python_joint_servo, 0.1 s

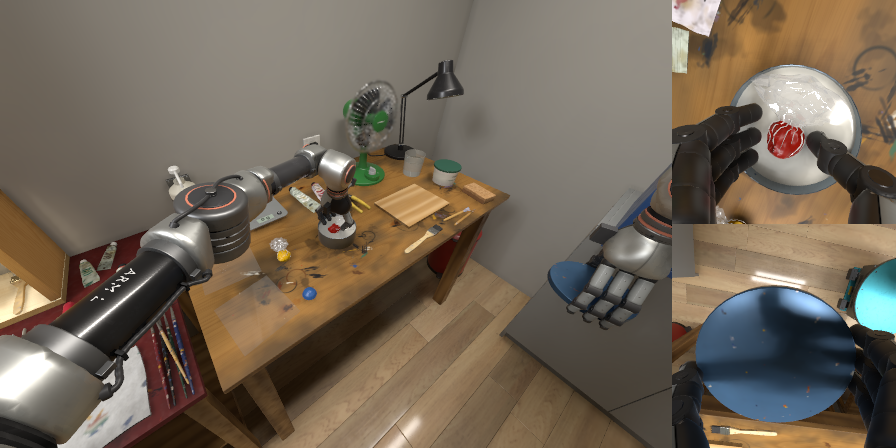R joints 110 87 -103 108 -86 97 60, 413 -480 995, 0 1 -100, -78 62 0, 126, tips 0 -81 142, 23 62 147, 0 65 147, -23 61 147. L joints 85 -6 -99 24 -93 70 -96, 762 1 866, 26 2 -97, -60 -78 -18, 39, tips 0 29 145, 23 -27 147, 0 -28 147, -23 -30 146. Torso joints 658. Base. Head 0 41. Camera 135 0 1396, 76 0 -65, 0 -100 0
right.servo_j([1.927, 1.516, -1.795, 1.884, -1.506, 1.689, 1.042])
right.gripper.move(0.126)
right.move_thumb(0.000, -0.081, 0.142)
right.move_index(0.023, 0.062, 0.147)
right.move_middle(0.000, 0.065, 0.147)
right.move_ring(-0.023, 0.061, 0.147)
left.servo_j([1.491, -0.111, -1.722, 0.416, -1.631, 1.225, -1.676])
left.gripper.move(0.039)
left.move_thumb(0.000, 0.029, 0.145)
left.move_index(0.023, -0.027, 0.147)
left.move_middle(0.000, -0.028, 0.147)
left.move_ring(-0.023, -0.030, 0.146)
torso.move(0.658)
base.move(0.000, 0.000, 0.000)
head.move(0.002, 0.710)

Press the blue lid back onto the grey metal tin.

right.gripper.move(0.112)
right.move_thumb(0.000, -0.055, 0.150)
right.move_index(0.023, 0.051, 0.148)
right.move_middle(0.000, 0.045, 0.150)
right.move_ring(-0.023, 0.048, 0.149)
left.servo_j([1.532, -0.112, -1.709, 0.421, -1.618, 1.266, -1.679])
left.gripper.move(0.043)
left.move_thumb(0.000, 0.031, 0.145)
left.move_index(0.023, -0.030, 0.147)
left.move_middle(0.000, -0.030, 0.147)
left.move_ring(-0.023, -0.031, 0.146)
head.move(0.005, 0.709)
